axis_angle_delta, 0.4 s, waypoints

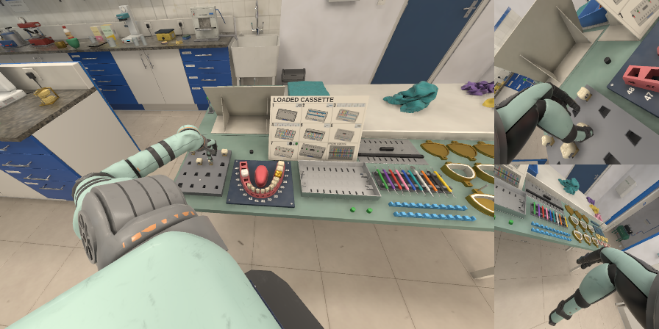R 439 -224 1041, 0 0 -100, 100 0 0, 81, tips 13 -10 103, 18 89 104, 3 90 105. L 288 621 879, 0 -1 -100, -80 -60 0, 21, tips 12 -16 105, 12 -63 105, 5 -37 62. Base. Head 52 45. Camera 77 66 1429, 39 55 -74, 78 -62 -5

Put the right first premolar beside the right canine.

right position: 0.0 0.0 0.0
left position: -0.7 3.6 -3.2; rotation: 0.06 0.03 1.00 8.6; gripper: 2.1; thumb: 0.0 0.0 0.0; index: 0.0 0.1 0.0; middle: 0.0 0.0 0.0
base: 0.0 0.0 0.0
head: -0.1 0.0
